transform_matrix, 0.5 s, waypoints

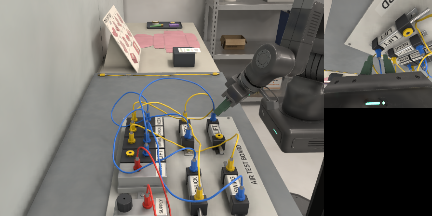R 369 93 94, 43 -38 -82, 67 74 1, 27. Base. Camera 571 898 524, -2 -88 -47, -100 2 0
matrix: -0.601 0.674 0.428 0.369 0.555 0.738 -0.383 0.093 -0.575 0.007 -0.818 0.094; gripper: 0.027
base: 0.000 0.000 0.000

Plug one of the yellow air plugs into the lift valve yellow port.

matrix: -0.767 0.631 0.114 0.350 0.524 0.719 -0.457 0.008 -0.370 -0.291 -0.882 0.160
